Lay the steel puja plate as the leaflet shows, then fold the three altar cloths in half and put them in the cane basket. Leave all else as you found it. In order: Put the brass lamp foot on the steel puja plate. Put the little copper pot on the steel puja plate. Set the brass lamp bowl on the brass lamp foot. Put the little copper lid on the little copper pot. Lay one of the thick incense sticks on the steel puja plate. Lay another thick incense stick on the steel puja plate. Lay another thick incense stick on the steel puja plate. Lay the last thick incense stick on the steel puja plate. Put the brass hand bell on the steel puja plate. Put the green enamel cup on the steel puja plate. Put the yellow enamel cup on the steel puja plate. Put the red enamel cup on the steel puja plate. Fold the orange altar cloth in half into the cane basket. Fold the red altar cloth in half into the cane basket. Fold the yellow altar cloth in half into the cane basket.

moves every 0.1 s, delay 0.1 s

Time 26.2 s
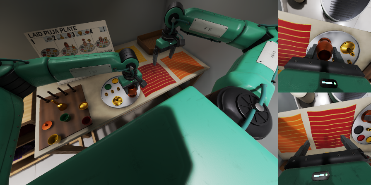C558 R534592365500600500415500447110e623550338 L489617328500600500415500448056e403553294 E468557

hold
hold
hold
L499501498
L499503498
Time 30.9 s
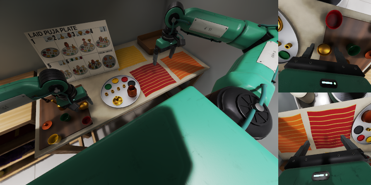C557 R534591365500600500415500447110e623550338 L424620304500600500415500447070e353557244 E468557

hold
L500499500500500500494
L500499499500500500494
L500500499500500500494
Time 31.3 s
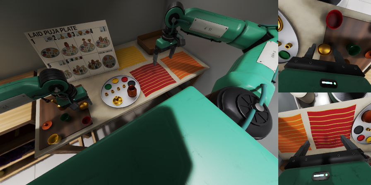C557 R534591365500600500415500447110e623550338 L424620304500600500415500447058e353556245 E468557

L500500499500500500494
L500499499500500500494
L500499499501500500494
L500499499501500500494
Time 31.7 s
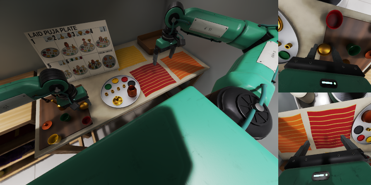C557 R534591365500600500415500447110e623550338 L424620304500600500415500447049e353557245 E468557

hold
L500499499500500500494
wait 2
L500492499
L500484499
L500478498
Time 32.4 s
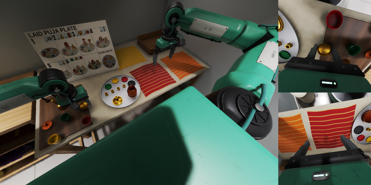C557 R534591365500600500415500447110e623550338 L424617304500600500415500447049e353555245 E468557

L502474499
L510471501
L521471505
L530477507
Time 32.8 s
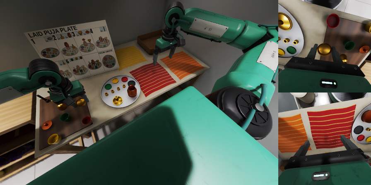C557 R535591365500600500415500447110e623550338 L429605305500600500415500447049e355549249 E468557

L535483508e519488532
L536491508e522490533
L537496508
L539498507
